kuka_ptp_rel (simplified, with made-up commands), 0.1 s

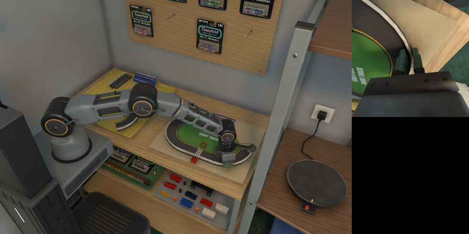R joints 61 70 53 0 49 -1, 373 -554 35, 7 -12 -99, -86 -50 0, 15. Torso joints 512. Base. Camera -428 -750 975, 66 37 -65, 49 -87 0

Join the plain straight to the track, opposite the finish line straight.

PTP_REL {A1 0.01, A2 -1.31, A3 0.74, A4 0.00, A5 0.55, A6 0.00}
